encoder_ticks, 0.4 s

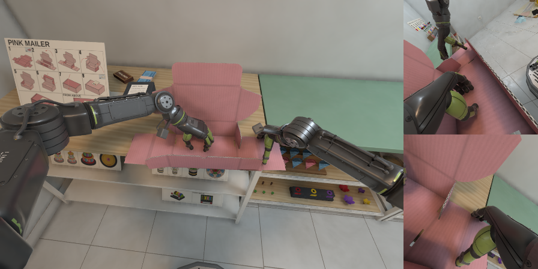R joints 57 42 -71 95 41 -62 57, 551 -162 17, -4 12 -99, 100 3 -4, 96, tips 15 -13 123, 21 106 124, 5 112 124, -12 108 121, -28 105 102. L joints 77 31 -97 73 116 -49 -59, 525 77 17, 0 -1 -100, -7 100 -1, 36, tips 14 -26 123, 21 -76 125, 4 -77 125, -12 -79 122, -28 -81 109. Torso joints 423. Base. Head 7 48. Camera 99 9 571, 66 8 -75, 12 -99 0
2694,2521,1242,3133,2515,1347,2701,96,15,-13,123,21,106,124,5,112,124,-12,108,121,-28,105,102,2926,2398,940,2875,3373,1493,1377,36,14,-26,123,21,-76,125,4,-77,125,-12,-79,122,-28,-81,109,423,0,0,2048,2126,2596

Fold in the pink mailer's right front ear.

2695,2553,1257,3181,2547,1334,2698,96,15,-13,123,21,106,124,4,94,127,-13,107,121,-28,105,102,2935,2431,922,2928,3342,1532,1453,77,15,2,124,21,-95,125,4,-94,125,-12,-96,122,-28,-96,106,423,0,0,2048,2126,2596
